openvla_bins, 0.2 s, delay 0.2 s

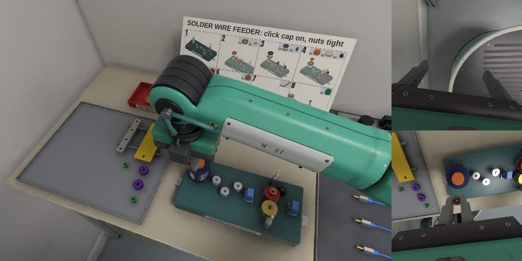R -13 68 482, 3 59 81, 95 24 -21, 15. L -407 589 827, 8 47 88, 91 33 -25, 110. Camera 1434, -3 -60 -80

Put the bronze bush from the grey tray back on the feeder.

167 140 120 128 128 128 0 128 128 128 128 128 128 255
